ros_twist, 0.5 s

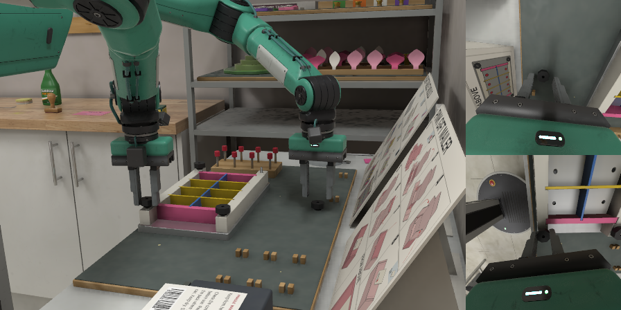R 333 60 898, 0 0 -100, 99 15 0, 26. L 640 238 874, 0 0 -100, -100 8 0, 40. Base. Camera 800 -799 1231, -31 92 -25, 95 31 -4

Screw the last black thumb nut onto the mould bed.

right_twist: {linear: {x: 0.000, y: 0.000, z: 0.000}, angular: {x: 0.00, y: 0.00, z: 0.00}}
right_gripper: {position: 0.000}
left_twist: {linear: {x: 0.001, y: 0.004, z: -0.032}, angular: {x: 0.00, y: 0.03, z: 0.00}}
left_gripper: {position: 0.040}
cmd_vel: {linear: {x: 0.000, y: 0.000}, angular: {z: 0.000}}
